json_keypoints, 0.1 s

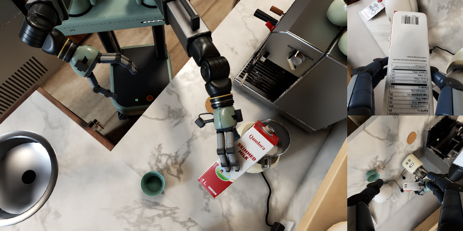R 554 40 284, 38 72 -58, -42 69 59, 93, tips 0 -56 146, 12 54 147, -12 54 147. L 824 323 284, 93 10 -36, -36 50 -78, 62, tips 0 45 145, 12 -34 146, -12 -34 146. Camera 880 162 894, -31 3 -95, 13 99 -1
{"right": {"points": [508.6, -46.7, 353.8, 577.4, 1.2, 251.1, 530.5, 79.0, 317.7], "thumb": [0.0, -55.8, 145.7], "index": [11.5, 54.0, 146.8], "middle": [-11.5, 54.0, 146.8]}, "left": {"points": [713.4, 311.2, 327.7, 809.5, 344.0, 251.8, 839.4, 302.8, 316.2], "thumb": [0.0, 44.8, 145.0], "index": [11.5, -34.4, 146.5], "middle": [-11.5, -34.4, 146.1]}}

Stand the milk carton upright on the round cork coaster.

{"right": {"points": [508.1, -47.0, 353.9, 577.1, 0.8, 251.2, 530.0, 78.8, 318.1], "thumb": [0.0, -56.1, 145.7], "index": [11.5, 54.0, 146.4], "middle": [-11.5, 54.0, 146.4]}, "left": {"points": [673.8, 273.6, 315.9, 762.3, 317.2, 239.7, 793.7, 275.6, 282.0], "thumb": [0.0, 13.3, 138.3], "index": [11.5, -13.2, 141.4], "middle": [-11.5, -13.7, 141.2]}}
